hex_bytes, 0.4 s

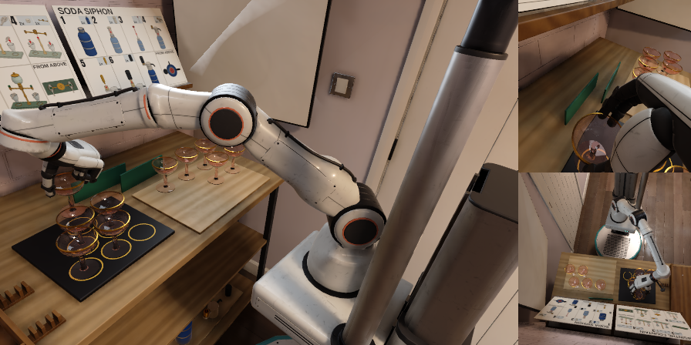R -479 534 767, -32 94 15, 43 0 90, 77, tips 21 14 177, 34 113 178, 8 110 178, -14 60 80, -31 59 72. Base. Camera 699, 6 50 87, 99 -11 0

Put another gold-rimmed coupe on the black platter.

7608069038008008008A9800800800800800800800800800800800800800800800800800800
